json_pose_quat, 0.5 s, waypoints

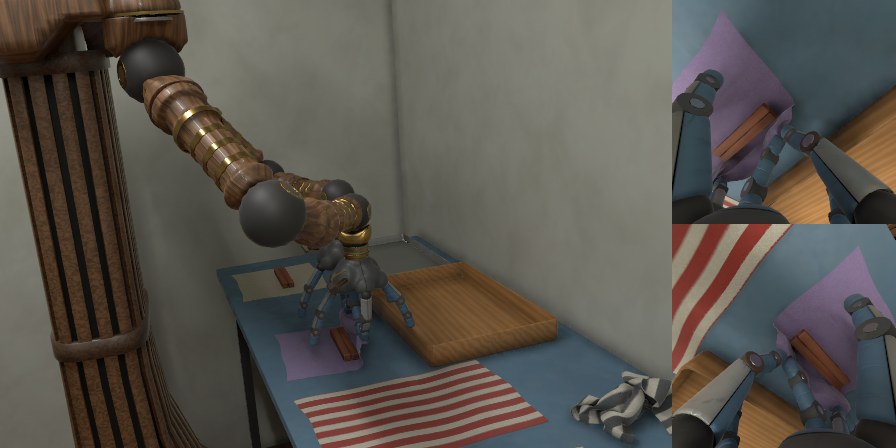R 466 -259 73, 0 0 -100, 0 100 0, 0, tips 0 -9 181, 115 0 177, 0 9 181, -115 0 177. L 475 -91 73, 0 0 -100, 0 100 0, 0, tips 0 7 182, 116 0 177, 0 -11 181, -116 0 177. Base. Camera 98 -1669 725, 22 94 -26, 97 -25 -8
{"right": {"position": [0.466, -0.259, 0.073], "rotation": [0.001, -0.001, 1.000, 0.000], "gripper": 0.000, "thumb": [0.000, -0.009, 0.181], "index": [0.115, 0.000, 0.177], "middle": [0.000, 0.009, 0.181], "ring": [-0.115, 0.000, 0.177]}, "left": {"position": [0.475, -0.091, 0.073], "rotation": [0.000, 0.000, -1.000, 0.001], "gripper": 0.000, "thumb": [0.000, 0.007, 0.182], "index": [0.116, 0.000, 0.177], "middle": [0.000, -0.011, 0.181], "ring": [-0.116, 0.000, 0.177]}, "base": [0.000, 0.000, 0.000]}

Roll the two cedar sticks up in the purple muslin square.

{"right": {"position": [0.440, -0.258, 0.069], "rotation": [0.000, -0.002, 1.000, 0.000], "gripper": 0.001, "thumb": [0.000, 0.004, 0.174], "middle": [0.000, -0.007, 0.171]}, "left": {"position": [0.447, -0.092, 0.069], "rotation": [0.001, 0.000, -1.000, 0.000], "thumb": [0.000, -0.006, 0.175], "index": [0.115, 0.000, 0.177], "middle": [0.000, 0.007, 0.171], "ring": [-0.115, 0.000, 0.177]}}
